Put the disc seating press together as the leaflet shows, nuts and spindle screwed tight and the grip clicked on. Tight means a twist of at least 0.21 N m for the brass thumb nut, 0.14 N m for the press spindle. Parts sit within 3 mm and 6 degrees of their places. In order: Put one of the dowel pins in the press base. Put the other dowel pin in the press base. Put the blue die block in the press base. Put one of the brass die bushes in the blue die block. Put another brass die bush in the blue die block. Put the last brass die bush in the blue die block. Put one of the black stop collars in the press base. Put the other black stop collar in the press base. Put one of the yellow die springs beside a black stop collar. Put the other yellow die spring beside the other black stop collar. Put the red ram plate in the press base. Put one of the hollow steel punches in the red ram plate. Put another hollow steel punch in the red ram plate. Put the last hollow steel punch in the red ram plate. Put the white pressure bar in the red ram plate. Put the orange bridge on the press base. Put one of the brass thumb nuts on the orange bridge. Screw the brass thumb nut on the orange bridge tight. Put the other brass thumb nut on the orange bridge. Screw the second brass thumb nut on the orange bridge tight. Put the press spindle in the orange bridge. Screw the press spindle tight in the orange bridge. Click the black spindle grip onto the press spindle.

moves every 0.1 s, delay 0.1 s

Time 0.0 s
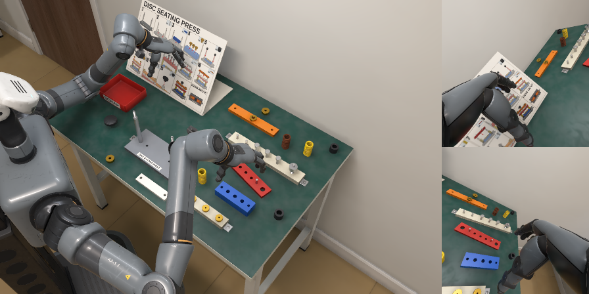C552 R512752425500600500588500547096t517487622i529606624m506607625r482607621e466742334 L452754534499600500412499452096t517513622i529394623m506393625r482393621e376776532

hold
R500498500 L500498500
R500495500e500495500 L500495500e500495500
R500490500e500490500 L500490500e499490500
R499485500e500485500 L499485500e499485500
R499481500e500481500 L499481500e500482500
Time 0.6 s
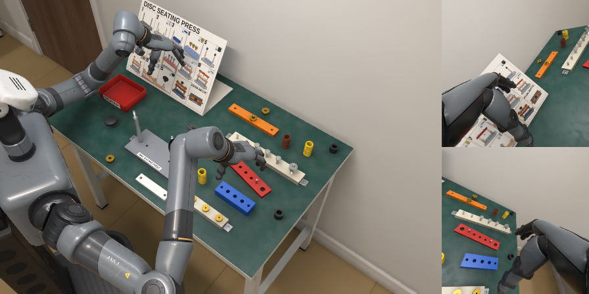C552 R512748425500600500588500547096t517487622i529606624m506607625r482607621e466738334 L452749534499600500412499452096t517513622i529394623m506393625r482393621e376772532

R500477500e500479501 L500477500e502478500
R500474500e501478501 L500475500e502476501
R500475500e501478501 L500476500e502477501
R500480500e500480500 L500480500e501480500
R500482500e500481500 L500481500e500481499
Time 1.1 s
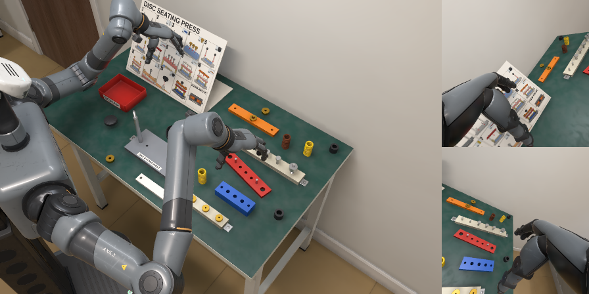C552 R512735425500600500588500547096t517487622i529606624m506607625r482607621e466726335 L452737534499600500412499452096t517513622i529394623m506393625r482393621e377760532

R500480500e500480499 L500480500e499480500
R500479500e500479500 L500478500e500479500
R500478500e500479500 L500478500e500479500
R500479500e500479499 L500480500e499479500
R500479500e500479499 L500480500e499479500
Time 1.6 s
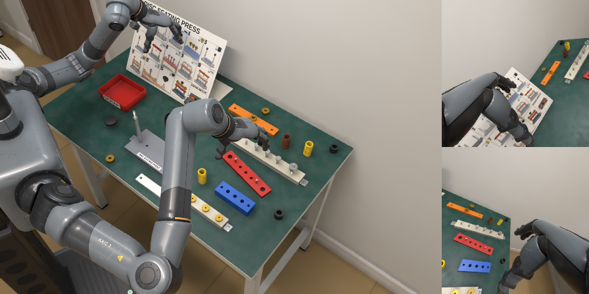C552 R512724425500600500588500547096t517487622i529606624m506607625r482607621e466715335 L452726534499600500412499452096t517513622i529394623m506393625r482393621e377748532

R499479499e500479499 L499478500e500479500
R499480500e500479499 L499479499e500480500
R500480500e500480500 L500480499e500480500
R500479500e500480500 L500479500e500479500
R500479500e500479500 L500479501e500479500
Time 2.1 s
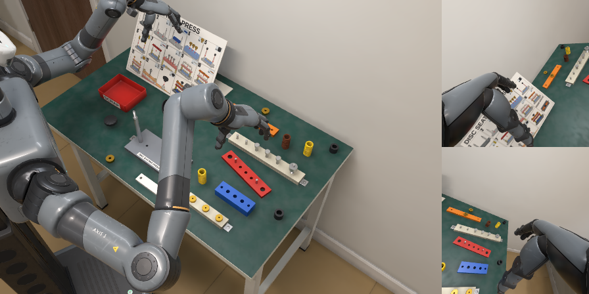C552 R512712425500600500588500547096t517487622i529606624m506607625r482607621e466704334 L452714534499600500412499452096t517513622i529394623m506393625r482393621e377737532

R500479500e500479500 L500480500e500480500
R500480500e500480500 L500481500e500481500
R500481500e500481500 L500480500e500480500
R500480500e500480500 L500479500e500479500
R500479500e500479500 L500479500e500479500
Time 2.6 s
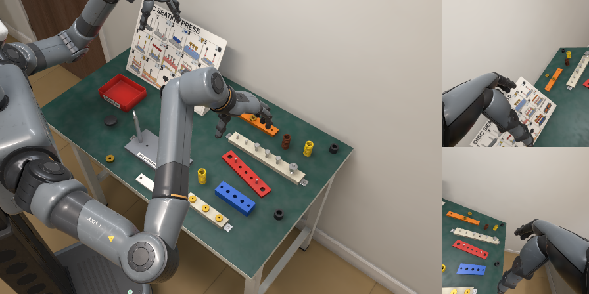C552 R512703425500600500588500547096t517487622i529606624m506607625r482607621e466695334 L452704534499600500412499452096t517513622i529394623m506393625r482393621e377728532

R499479500e500480500 L499480500e500480500
R499482500e499481499 L499483500e499482500
R500487500e499483498 L500487500e497485499
R500492500e499488498 L500492500e497490499
hold
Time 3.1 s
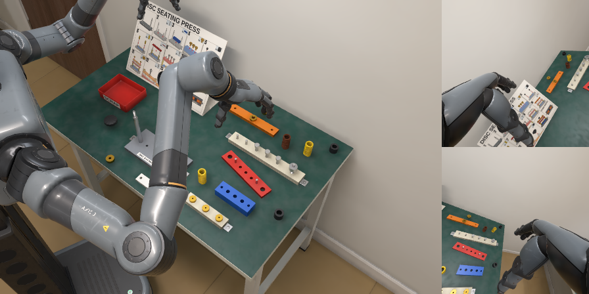C552 R512693425500600500588500547096t517487622i529606623m506607625r482607621e466683334 L452695534499600500412499452096t517513622i529394623m506393625r482393621e376717532

hold
hold
hold
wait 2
Lr500502501
Lr502525501
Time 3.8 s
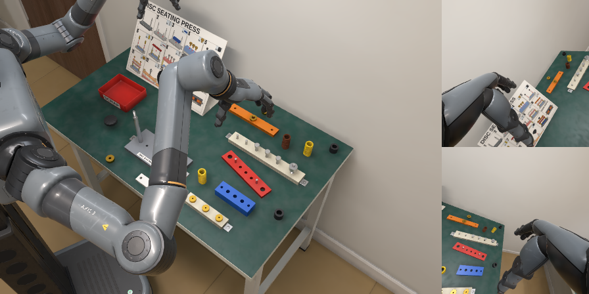C552 R512693425500600500588500547096t517487622i529606623m506607625r482607621e466683334 L452695534499600500412499452096t517513622i529394623m506393625r482393621e376717532

Lr505554485
Lr504558459
Lr502537448
hold
hold
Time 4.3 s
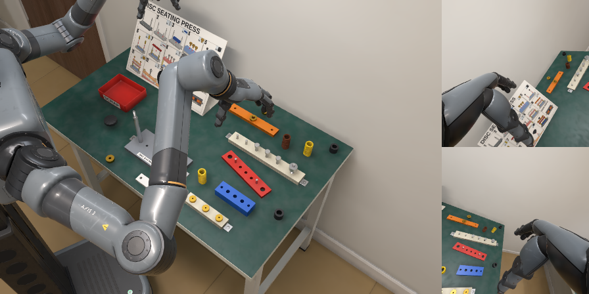C552 R512693425500600500588500547096t517487622i529606623m506607625r482607621e466683334 L452695534499600500412499452096t517513622i529394623m506393625r487458583e376717532

Lr500500495
L501498499t500497501i500503501m500503500
L504493498t500492502i499508501m500509500e502491504
L509491495500501500500t500488502i499511501m500512500e501484508
L518498491499502500500t500490501i499512500m500512500e499482509
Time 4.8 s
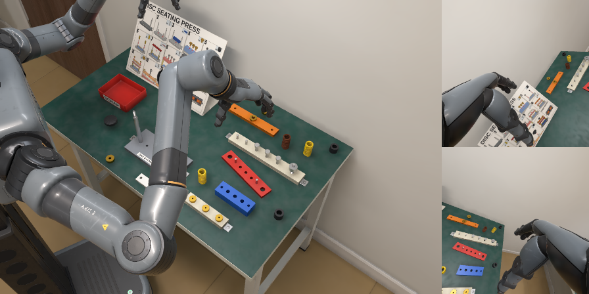C552 R512693425500600500588500547096t517487622i529606623m506607625r482607621e466683334 L453694534499600500412499452096t517510623i529398625m506397625r487460567e376716533

L525510487499503499500t500489500i499511500m500512500e496483509
L529522485498504499500t500491500i499511500m500512500e493489507
L529532485498505498500t500490500i499512500m500512500e497502500
L529538485498505498500t500490500i499511500m500512500e502512494
L527542484497506498500t500491500i499512500m500512500e503517491
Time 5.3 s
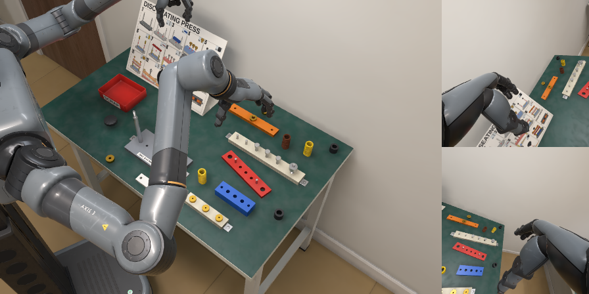C552 R512693425500600500588500547096t517487622i529606624m506607625r482607621e466683334 L466701528500600498409499458059t517493624i527418625m506417625r487460567e375709536

L526543484497506498500t500491500i499512500m500512500
L525544485497506498500t500491500i499506500m500507500
L524544486498506498500t500490500i499506500m500505500e505523485
L523544485498506498500t500499500i500502500m500501500
L523545485498506499500t500491497i499508498m500507498r500500499
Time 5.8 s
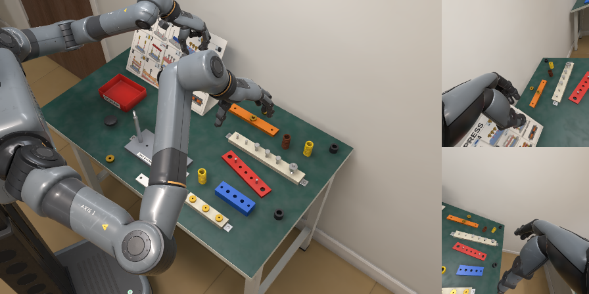C552 R512693425500600500588500547096t517487622i529606623m506607625r482607621e466683334 L480724520501600494405499468030t517478624i525432625m506432625r487460567e378719530

L522545485498505499500t500496500i500501500m500502500r500499500
L522545484498504498500t500492498i500503499m500502499r500500499
L522545484498503499500t501483496i499507498m500506498r500500498
L522545484499502499500t499500500i500499500m500500501r500500501
L522544483t500495499i500502500m500503500r500500499
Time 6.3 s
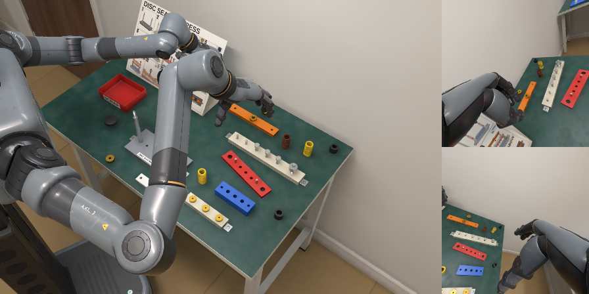C552 R512693425500600500588500547096t517487622i529606623m506607625r482607621e466683334 L493748512502599490403499476012t517467622i525439623m506437623r487460565e382727523

L522544483t499508502i500495501m500496501r500500502
L523544482r500500501
L523543481t500506502i500496501
L522540481
L520536483
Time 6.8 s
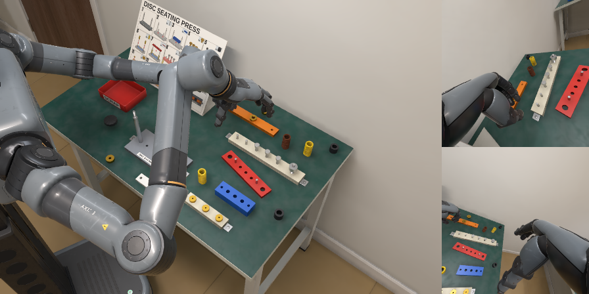C552 R512693425500600500588500547096t517487622i529606623m506607625r482607621e466683334 L505772503502599490403499477019t516470623i525436624m506435624r487460567e391731512

L517531484
L513526487
L510521491
L505514495
R500500500 L501509497
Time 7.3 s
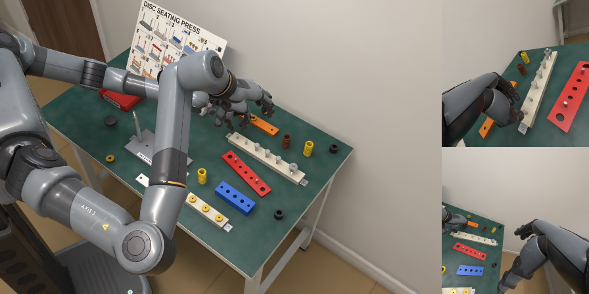C552 R512693425500600500588500547096t517487622i529606623m506607625r482607621e466683334 L514788497502599490403500477020t517472624i525435625m506435624r487460567e399731501

L500506499
hold
L500501500
hold
hold
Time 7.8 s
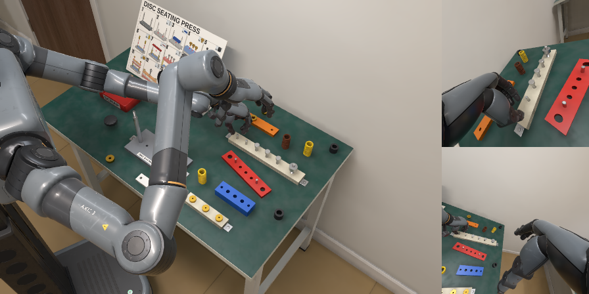C552 R512693425500600500588500547096t517487622i529606623m506607625r482607621e466683334 L514791496503599490403500477020t517472624i525435625m506435624r487460567e400732500

hold
L498503502
L497506503
L498508503
L499509501
L500511499
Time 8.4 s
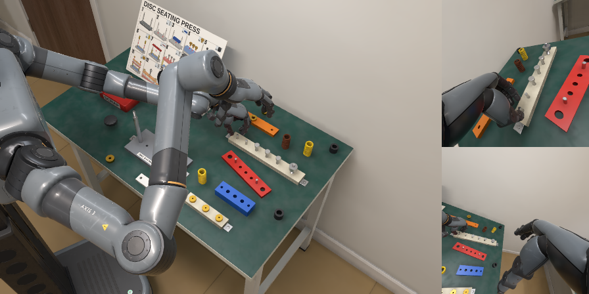C552 R512693425500600500588500547096t517487622i529606623m506607625r482607621e466683334 L514794497503599490403500477020t517472624i525435625m506435624r487460567e399732499

L500513500
L501509500
L500505500
L500503500
hold
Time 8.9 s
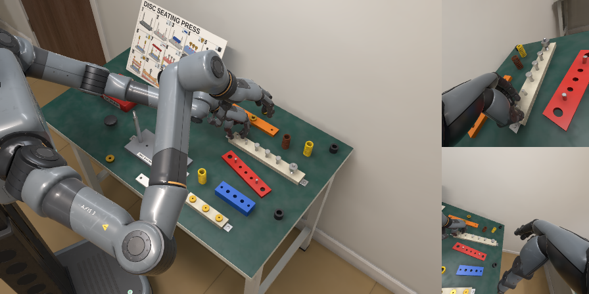C552 R512693425500600500588500547096t517487622i529606623m506607625r482607621e466683334 L514799497503599490403500477020t517472624i525435625m506435624r487460567e400732497

hold
L499500500
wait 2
L500500500t500496500i500503500m500502501
Lt500494500i499505500m500504501
Lt500494500i499505500m500505500
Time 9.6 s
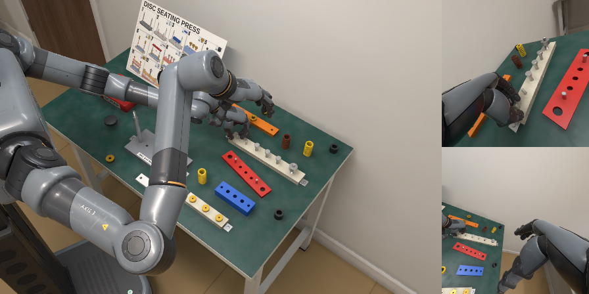C552 R512693425500600500588500547096t517487622i529606623m506607625r482607621e466683334 L513799497503599490403500477017t517470624i525436625m506436625r487460567e400733497

Lt500494500i499506500m500506500
Lt500495500i499506500m500506500
Lt500495500i499506500m500506500
Lt500495500i499506500m500506500
Lt500497499i500502499m500502499
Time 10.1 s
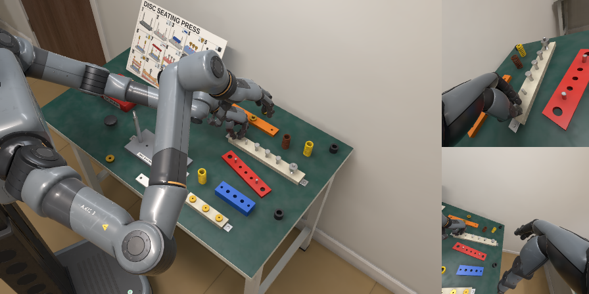C552 R512693425500600500588500547096t517487622i529606623m506607625r482607621e466683334 L514799497503599490403500477000t517462624i524445626m506445626r487460567e400733497

Lt501493497i500503498m500503498r500500498
L500500500t501490496i500503498m500504497r500500497
Lt501491497r500500497
L500498500i500505498r500500497
L500493500m500505498r500500497
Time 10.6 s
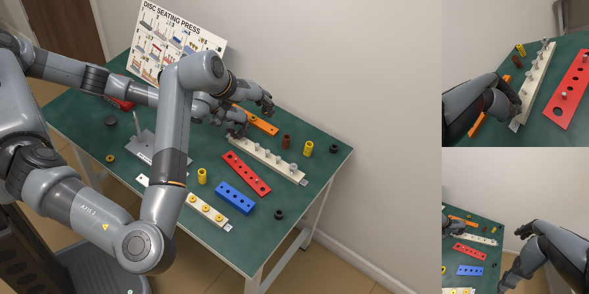C552 R512693425500600500588500547096t517487622i529606623m506607625r482607621e466683334 L514799497503599490403500477000t517459623i524446624m506445625r487460564e400733497

L499485500500499500500i500504499r500500497
L497476500500498500500t500495498i500502499m500504498r500500497e494500512
L493470499500496500500e490501515
L483467498501493499500t500494498i500503499r500499498
L472468498501489499500
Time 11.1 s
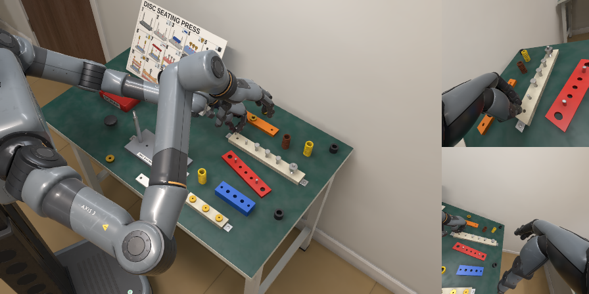C552 R513693425500600500588500547096t517487622i529606623m506607625r482607621e466683334 L510786496504600491404501471000t517460623i524447624m506445625r487459559e395734503

L461474497501487499500t501492498i500504499m500504498r500499498
L454482495502486499500m500505498r500499498
L451490494502484499500
L451496493502484499500r500499499
L451501490502484500500e465517494
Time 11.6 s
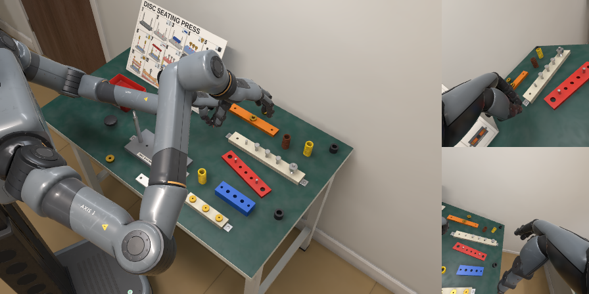C552 R512693425500600500588500547096t517487622i529606623m506607625r482607621e466683334 L489777493509599496414506449000t517459623i524447624m506445625r486458557e379743505

L451505487502483500500e467515491
L453508483502484500500e469514486
L456511480502484500500e472513482
L460514475502485500500e478512479
L466516471502487500500e483511477
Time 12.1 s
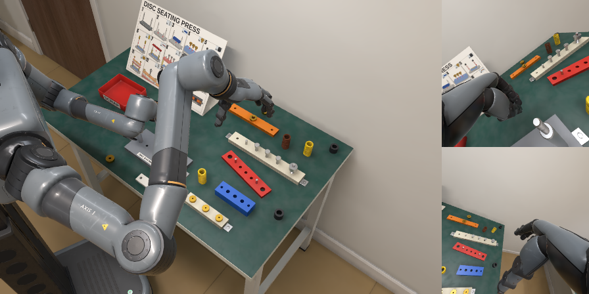C552 R512693425500600500588500547096t517487622i529606623m506607625r482607621e466683334 L464780485511599503434510426000t517459623i524447624m506445625r486457556e361751499

L474517470502489501500e490509477
L482519472502491501500e496507479
L490519480501494501500t500494498i500503499m500504498
L495519487500496500500t500495498i500502499r500500501
L498515493500498500500
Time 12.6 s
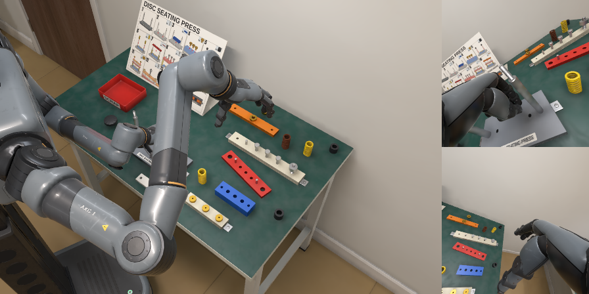C552 R512693425500600500588500547096t517487622i529606623m506607625r482607621e466683334 L454790471511599507447512416000t517459623i524447624m506445625r486457556e355756488

L499510498
L500505500m500503498
hold
L500501500
hold
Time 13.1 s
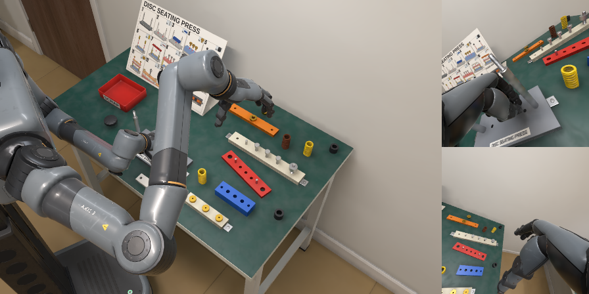C552 R512693425500600500588500547096t517487622i529606623m506607625r482607621e466683334 L453794470510599508448512416000t517459623i524447624m506445624r486457557e355756486

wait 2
L500494500499500501500
L500490500
L500495499499501501500
L500502499499501501500
L500505499499500501500
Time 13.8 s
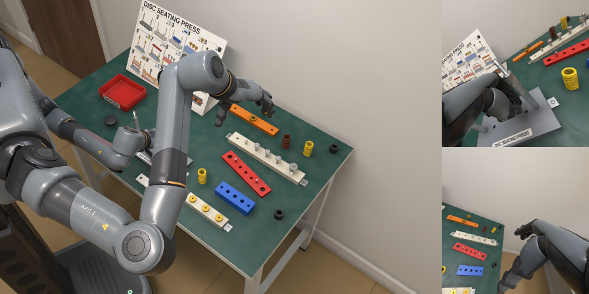C552 R512693425500600500588500547096t517487622i529606624m506607625r482607621e466683334 L453792470509599506447510416000t517459623i524447624m506445624r486457557e355756486

L500504500
L500503500
L500503500
hold
hold
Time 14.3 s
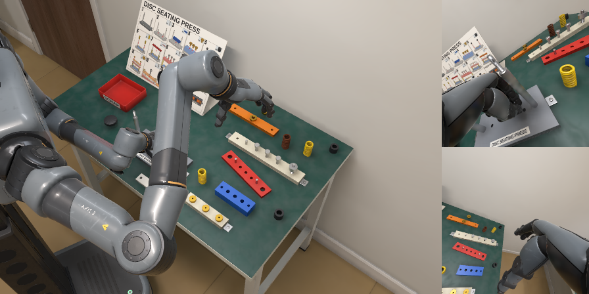C552 R512693425500600500588500547096t517487622i529606624m506607625r482607621e466683334 L454794470508600505447509416000t517459623i524447624m506445624r486457557e355756486

hold
L502501500
L504503499
L503504499
L501504500
L500504500
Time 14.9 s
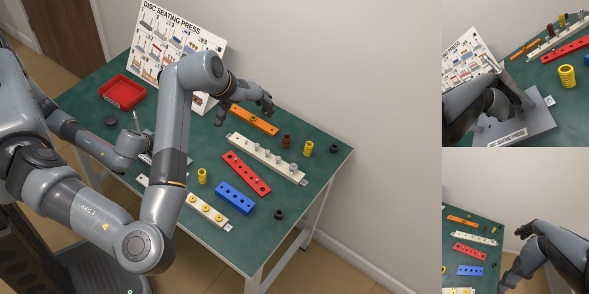C552 R512693425500600500588500547096t517487622i529606623m506607625r482607621e466683334 L455795470508600505447509416000t517459623i524447624m506445624r486457557e356756485

L500504500
L500503500
L500502500
hold
hold
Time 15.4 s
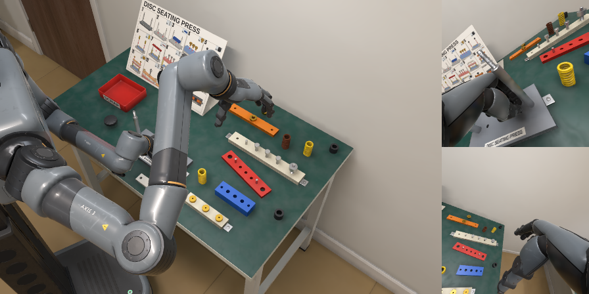C552 R512693425500600500588500547096t517487622i529606623m506607625r482607621e466683334 L455797470508599505447509416000t517459623i524447624m506445624r486457557e356756485

L499500500
hold
L500501500
L501503500
L501504500
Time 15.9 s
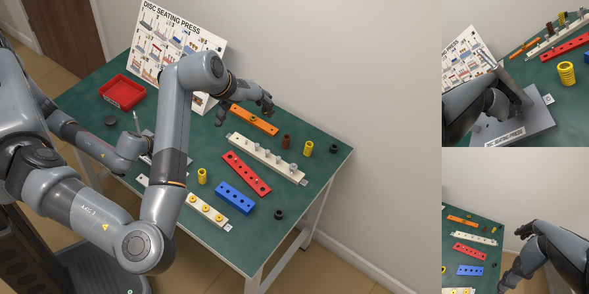C552 R512693425500600500588500547096t517487622i529606623m506607625r482607621e466683334 L455797470508599505447509416000t517459623i524447624m506445624r486457557e356756485

L500504500
hold
L500502499
L500502499
Le502499503
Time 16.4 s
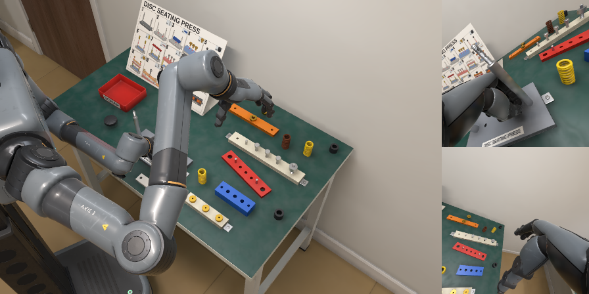C552 R512693425500600500588500547096t517487622i529606623m506607625r482607621e466683334 L455799470508599506447509416000t517459623i524447624m506445625r486457557e356756485

hold
hold
Lr500501501
L500500500t500499499i500499500m500501499r500501503
Lt500506500i501493500m500495500r500501505
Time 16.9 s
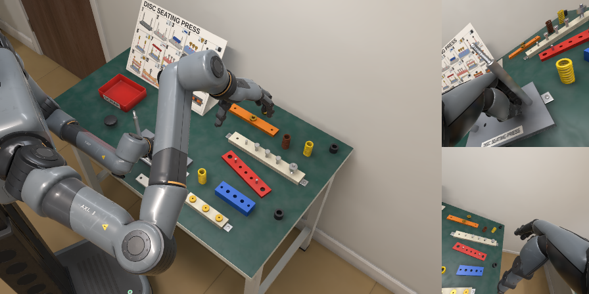C552 R512693425500600500588500547096t517487622i529606623m506607625r482607621e466683334 L455799469508599506447509416000t517459623i524447624m506445625r487458558e356756486

L500500500500499500500t500511500i501489500m500491500r500501505
Lt500511501i501489501m500491501r500501506
Li501494500m500495500
Li500498500r500501503
hold
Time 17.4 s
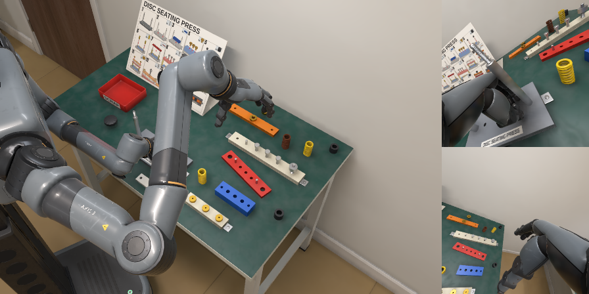C552 R512693425500600500588500547096t517487622i529606623m506607625r482607621e466683334 L455799469508599506448509415020t517471624i525435624m506435624r487460567e357756486

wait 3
Rr501492501
Rr503463497
Rr505438472
Rr504448451
Rr501475456
Rr500495477
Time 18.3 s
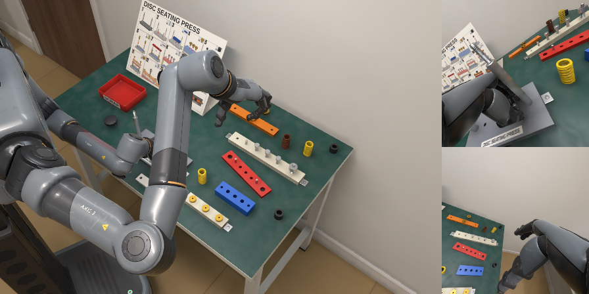C552 R512693425500600500588500547096t517487622i529606624m506607625r487541583e466683334 L455799469508599506448509415020t517471624i525435624m506435624r487460567e357756486

hold
Rr500500495
R500497502t500505502i499495501m500494500 L500496500
R501491505t500511502i499489501m500489500 L500489500
R502493512500499500500t500511502i499488501m500488500r500500499 L500482503
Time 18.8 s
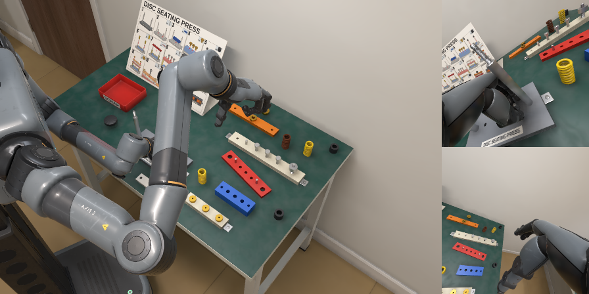C552 R512693425500600500588500547096t517488622i529604624m506605625r487540568e466683334 L455798469508599506448509415020t517471624i525435624m506435624r487460567e357756486

R503504521t500511500i499488500m500488500 L500476508500501500500
R504518528501498500500t500510500i499489500m500488500 L501472518500502500500
R505530531501498501500t500509500i499489500m500488500 L501471529499503501500
R505537530501497501500t500511500i499489500m500488500 L501471536499504502500e497494523
R505540528502497500500t500510500i499489500m500488500 L501470540500505502500e498492525
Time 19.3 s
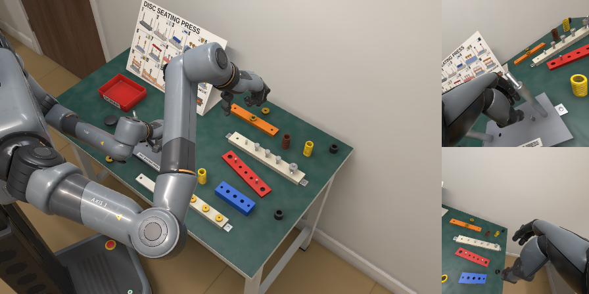C552 R514698437499600500587500549063t517506624i527584625m506585625r487540567e472687344 L455785477508600505445508417020t517472624i525435624m506435624r487460567e356755490

R504543527502497500500t500509500i499488500m500488500 L501470541500505502500e498492523
R504544525502496500500t500509500i499488500m500488500 L501471540499505502500e498491522
R504544524502496500500t500510500i499494500m500495500 L501471540499505502500
R504544524502497501500t500510500i500496500m500495500 L501471541500505502500
R504544524502497501500t500504499i500496499m500496499 L501473542500505502500
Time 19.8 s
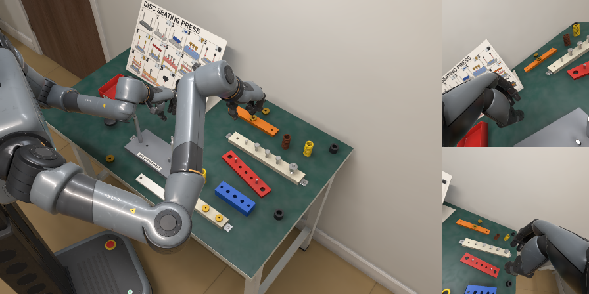C552 R516724453498600503583500555029t517522624i525567625m506568625r487540567e473700354 L455768501504600502437504423020t517472624i525435624m506435624r487460567e354749504

R504545523502496500500t501514496i499491497m500490497r500500497 L501474543500505502500
R504545523502496500500t500501500i500499500m500499500r500500499 L501476543500505502500
R504544523502496501500t500509498i500497499m500497499r500500499 L502478543500504501500e501487520
R504545523501496501500t499496501i500504501m500504501r500500502 L501483541500504501500e500487519
R505545523501497500500t500497501m500503501 L501489538500503501500
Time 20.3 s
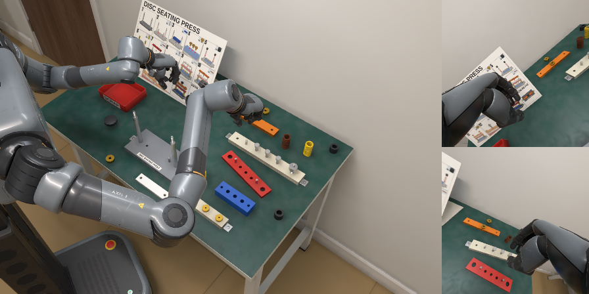C552 R518745465496600505579500561015t517531623i525562624m506562624r487540565e472709361 L455756522501600501430501428020t517472624i525435624m506435624r487460567e354744513

R505544524502497500500r500500501e496515522 L501497532500502501500
R505544524502497500500e496513524 L501505524500502500500
R505542524502497500500 L500509516500501500500
R505541524502497501500 L499509508
R504538523502498501500 L500507503
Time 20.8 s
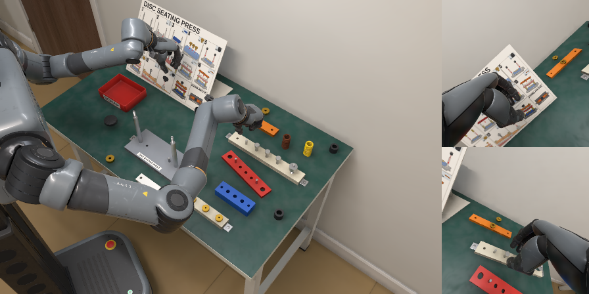C552 R520772479494600506575501566021t517528624i525565624m506565625r487540567e469719378 L455756538500600500427500431020t517472624i525435624m506435624r487460567e353741517

R504534521501498500500 L500505501
R504528518501499499500
R503523513
R502518508501500500500
R502512503
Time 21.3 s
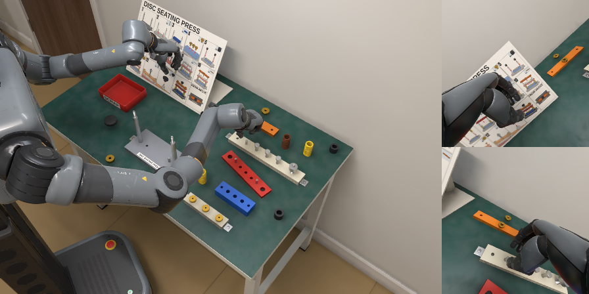C552 R522788489493599507573501569021t517528624i525565624m506565625r487540567e465722392 L455757538500600500427500431020t517472624i525435624m506435624r487460567e352741517

R501507501
R501504500
hold
hold
hold
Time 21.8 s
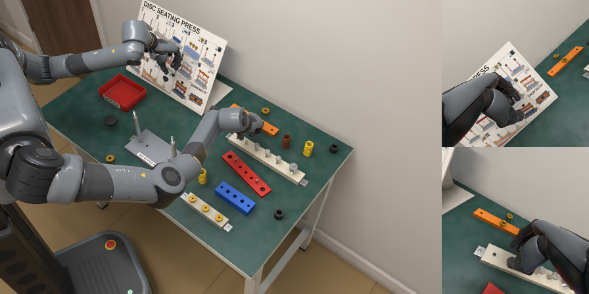C552 R522791490492599508573500569021t517528624i525565624m506565625r487540567e464723393 L455757538500600500427500431020t517472624i525435624m506435624r487460567e352741517

R500503498500500499500
R501506496
R501508497500500499500
R501509499
R500512500
R500514500
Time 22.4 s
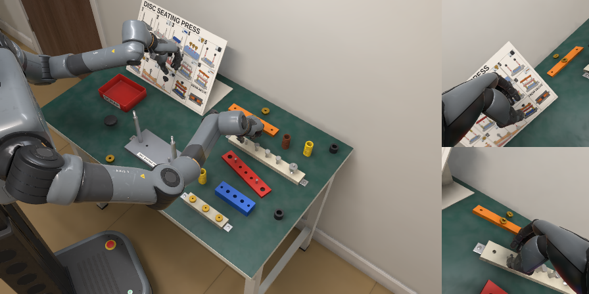C552 R523795489494600508573499569021t517528624i525565624m506565625r487540567e463724394 L455757538500600500427500431020t517472624i525435624m506435624r487460567e352741517

R500510500
R500504500
R500502500
R500502500
hold
